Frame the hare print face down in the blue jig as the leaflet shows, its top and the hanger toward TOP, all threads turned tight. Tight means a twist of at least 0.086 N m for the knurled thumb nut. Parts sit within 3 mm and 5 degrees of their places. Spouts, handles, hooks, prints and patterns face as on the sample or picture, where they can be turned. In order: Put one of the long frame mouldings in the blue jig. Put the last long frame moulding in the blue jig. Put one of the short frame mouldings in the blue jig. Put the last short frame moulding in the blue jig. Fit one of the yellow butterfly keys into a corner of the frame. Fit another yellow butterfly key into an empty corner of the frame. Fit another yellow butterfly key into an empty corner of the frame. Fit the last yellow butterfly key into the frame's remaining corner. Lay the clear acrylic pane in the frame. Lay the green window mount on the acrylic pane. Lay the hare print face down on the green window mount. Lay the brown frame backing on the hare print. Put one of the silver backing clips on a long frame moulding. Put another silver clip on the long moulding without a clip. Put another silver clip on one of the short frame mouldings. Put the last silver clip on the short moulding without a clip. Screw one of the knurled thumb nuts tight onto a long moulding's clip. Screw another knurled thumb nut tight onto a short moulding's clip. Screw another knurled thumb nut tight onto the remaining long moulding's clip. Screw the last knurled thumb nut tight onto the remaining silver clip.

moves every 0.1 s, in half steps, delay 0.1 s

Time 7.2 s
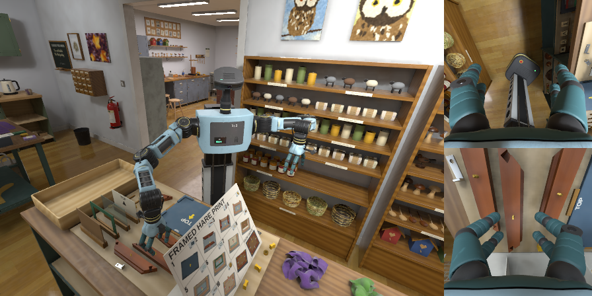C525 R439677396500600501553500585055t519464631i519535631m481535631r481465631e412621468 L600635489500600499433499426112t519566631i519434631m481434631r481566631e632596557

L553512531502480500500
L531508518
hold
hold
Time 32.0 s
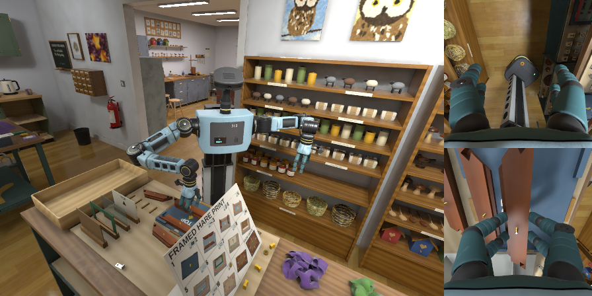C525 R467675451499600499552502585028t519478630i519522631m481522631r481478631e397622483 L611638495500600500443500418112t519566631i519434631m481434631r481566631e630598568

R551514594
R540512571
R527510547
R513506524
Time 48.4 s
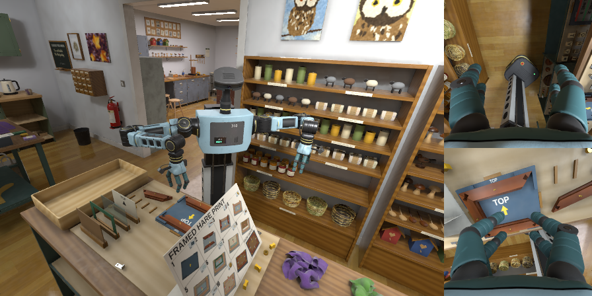C525 R449646455500600500432499573041t519471631i519528631m481528631r481472631e385600496 L611638495500600500443500418112t519566631i519434631m481434631r481566631e630598568

R407458486500516500500
R427484486500512500500
R452500490500508500500
hold
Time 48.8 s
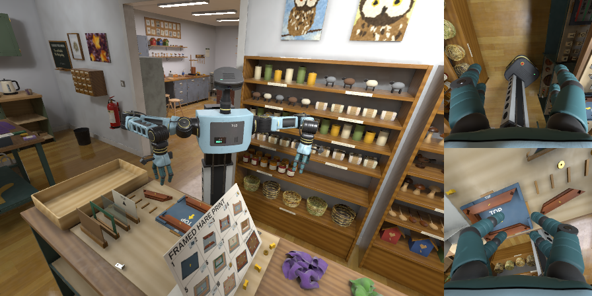C525 R433637454500600500439500579041t519471631i519528631m481528631r481472631e382587510 L611638495500600500443500418112t519566631i519434631m481434631r481566631e630598568

hold
hold
hold
B500501499
B501506494
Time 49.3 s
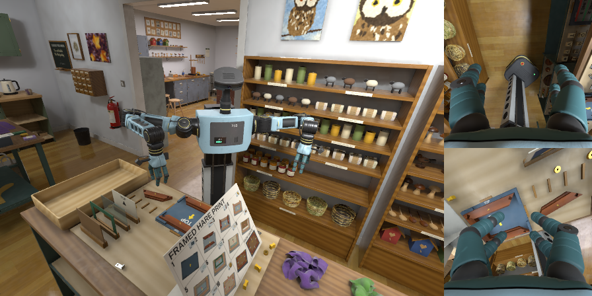C525 R430638453500600500441500580041t519471631i519528631m481528631r481472631e382585512 L611638495500600500443500418112t519566631i519434631m481434631r481566631e630598568

B503516485
B506527475
B509538465
B511547457
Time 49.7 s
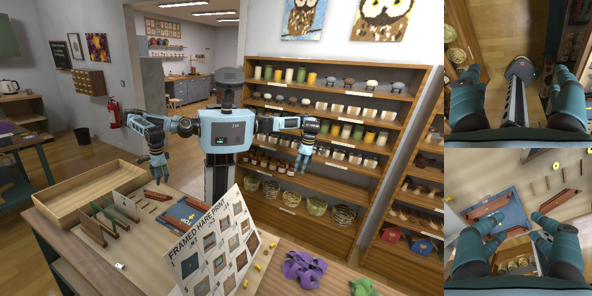C525 R431638456501600500444500583041t519471631i519528631m481528631r481472631e387585517 L613637491500600500440500420112t519566631i519434631m481434631r481566631e636598563

B513555449
B514560443
B516564439
B517566438
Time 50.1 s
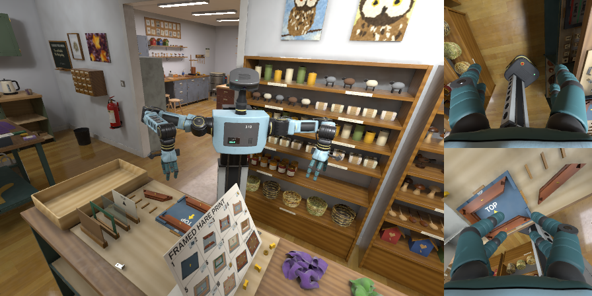C525 R442638466500600500456500590041t519471631i519528631m481528631r481472631e405585533 L627638476500600500430500429112t519566631i519434631m481434631r481566631e659598544

B517566438
B516564439
B515560443
B513555448
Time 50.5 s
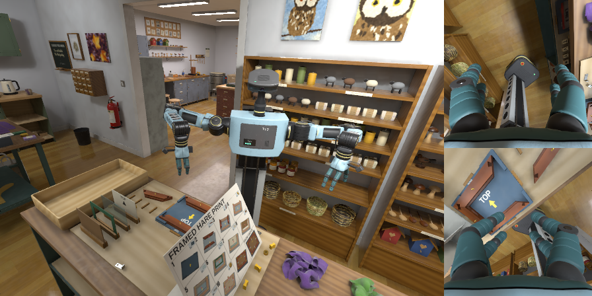C525 R455638477500600500472500596041t519471631i519528631m481528631r481472631e431585549 L639638454500600500418500443112t519566631i519434631m481434631r481566631e682598515

B511548455
B509539463
B507529473
B504518483
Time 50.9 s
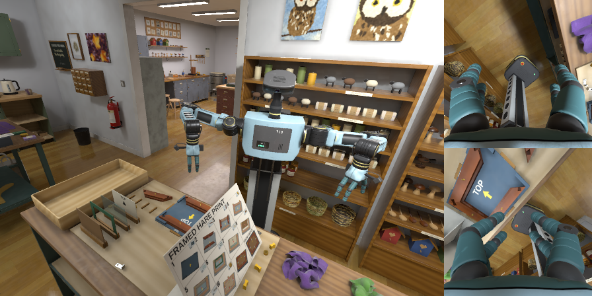C525 R467638483500600500485500599041t519471631i519528631m481528631r481472631e452585558 L646638436500600500411500454112t519566631i519434631m481434631r481566631e697598491

hold
hold
hold
hold
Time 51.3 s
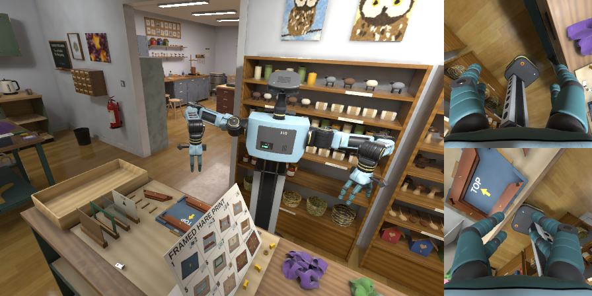C525 R469638484500600500488500599041t519471631i519528631m481528631r481472631e457585560 L647638432500600500410500457112t519566631i519434631m481434631r481566631e700598485

hold
R502498500t500499500i500501500m500501500r500498501
R486498502500502500500t500498500i500503500m500503500r500497501
R467502507500506500500
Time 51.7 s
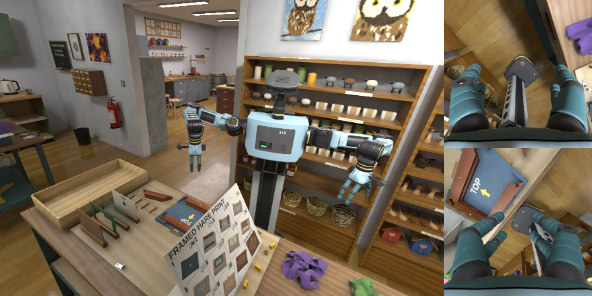C525 R469638484500600500488500599041t519471631i519528631m481528631r481472631e457585560 L647638432500600500410500457112t519566631i519434631m481434631r481566631e699598486

R439514508500512500500r500498500
R417530511500516500500
R401550511500520502500
R393568513500522502500
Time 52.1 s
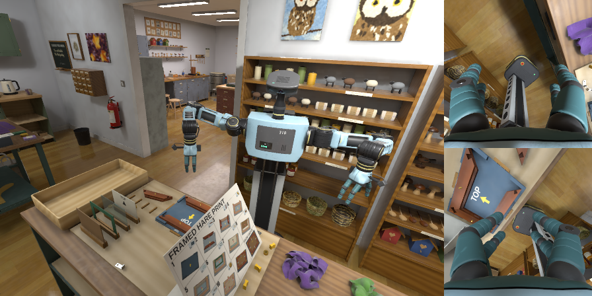C525 R461640485501600500493500600045t519469631i519530631m481531631r481469631e458584561 L647638432500600500410500457112t519566631i519434631m481434631r481566631e700598486

R390580511498524502500
R393588513498524502500
R395590512498524502500
R397592512500524502500
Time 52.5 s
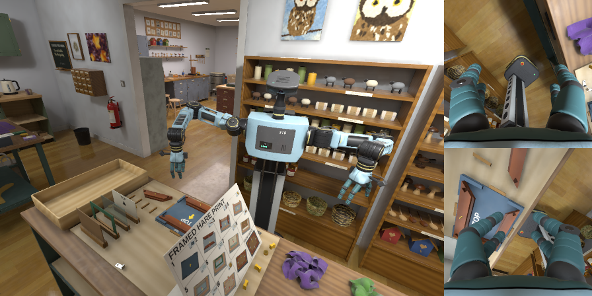C525 R444652486501600500506500600045t519469631i519531631m481531631r481469631e457584560 L647638432500600500410500457112t519566631i519434631m481434631r481566631e700598486

R397590512500524502500
R397590512501524504500
R401582511499522504500
R407570511499520504500
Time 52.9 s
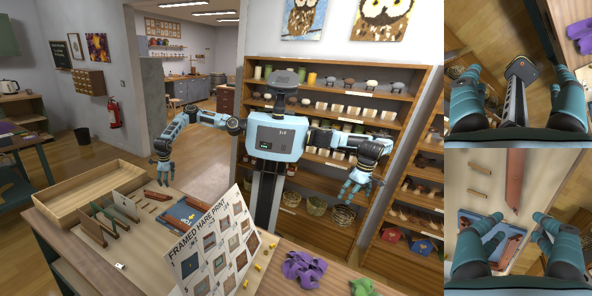C525 R426667488501600500519499598045t519469631i519531631m481531631r481469631e454590555 L647638432500600500410500457112t519566631i519434631m481434631r481566631e700598486

R425550510498516502500
R445532508500512502500
R468516504500508502500
hold
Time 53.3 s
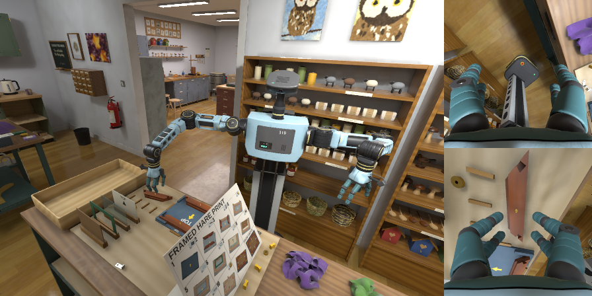C525 R413676490501600500529500596045t519469631i519531631m481531631r481469631e452597550 L647638432500600500410500457112t519566631i519434631m481434631r481566631e700598486

hold
R500500502
hold
hold
R500512502
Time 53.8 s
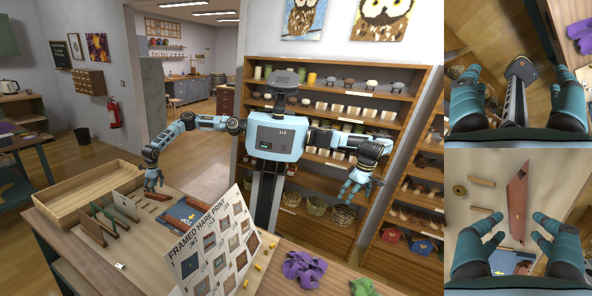C525 R411677490500600500531500595045t519469631i519531631m481531631r481469631e452598549 L647638432500600500410500457112t519566631i519434631m481434631r481566631e700598486

R501526504
R501544504
R499552504
R500550502
